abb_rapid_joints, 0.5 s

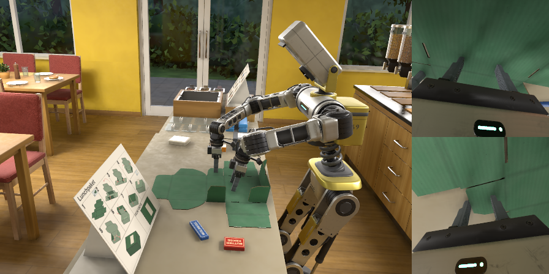R joints 62 43 -83 91 72 -76 50, 454 -195 14, 0 7 -100, 3 100 7, 46. L joints 78 9 -111 99 59 -72 99, 382 -20 17, 24 -1 -97, 2 100 0, 70. Torso joints 416. Base. Camera 540 1404 762, -2 -94 -34, -100 1 3
T_ROB_R: MoveAbsJ [62.3,42.7,-82.7,91.1,72.0,-75.9,50.4], vmax, fine, tool0;
T_ROB_R: g_MoveTo 45.8;
T_ROB_L: MoveAbsJ [78.0,9.0,-110.8,99.4,59.0,-71.8,98.9], vmax, fine, tool0;
T_ROB_L: g_MoveTo 70.4;
Set_torso [416.3];
Set_base [0.0,0.0,0.0];

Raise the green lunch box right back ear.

T_ROB_R: MoveAbsJ [64.4,42.7,-81.1,93.7,74.0,-79.1,51.9], vmax, fine, tool0;
T_ROB_R: g_MoveTo 45.0;
T_ROB_L: MoveAbsJ [77.2,8.8,-111.4,98.5,58.5,-70.9,98.7], vmax, fine, tool0;
Set_torso [415.4];
Set_base [0.0,0.1,0.0];
